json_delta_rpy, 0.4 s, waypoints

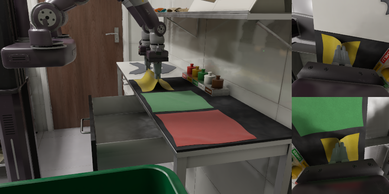R 529 -81 922, 1 0 -100, -100 0 -1, 3. L 530 134 921, -1 0 -100, 100 -1 -1, 3. Base. Camera 209 -1242 1208, 21 93 -31, 98 -22 0

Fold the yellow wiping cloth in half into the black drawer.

{"right": {"position": {"x": -25.4, "y": 0.2, "z": 31.9}, "rotation": {"roll": 0.3, "pitch": 0.6, "yaw": -0.3}, "grip": 0.00}, "left": {"position": {"x": -25.5, "y": 0.6, "z": 32.9}, "rotation": {"roll": 0.2, "pitch": -0.2, "yaw": 0.4}, "grip": 0.02}, "base": {"forward": -0.3, "left": -0.1, "turn_left": 0.0}}
